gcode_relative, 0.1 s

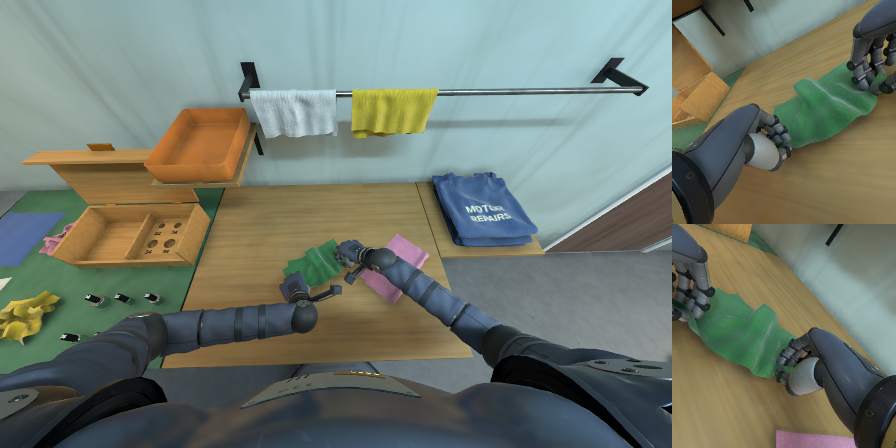R 477 -44 817, 5 18 -98, 82 55 14, 4, tips 17 42 120, 21 59 124, 4 63 124, -12 61 122, -28 63 110. L 389 93 817, 18 -5 -98, -88 -45 -14, 1, tips 16 -44 121, 21 -58 124, 4 -61 124, -12 -60 122, -28 -62 109. Base. Head -3 54. Camera 122 -4 1553, 58 -3 -81, -5 -100 0

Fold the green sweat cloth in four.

T1 G91 G1 X0.6 Y0.5 Z0.0 A0.0 B0.0 C0.0 S0.0
T1 M100 (index) 0.0 -1.6 -0.6
T2 G91 G1 X0.8 Y0.3 Z0.0 A0.0 B0.0 C0.0 S0.5
T2 M100 (ring) 0.0 1.1 0.0
T2 M100 (little) 0.0 1.1 0.0
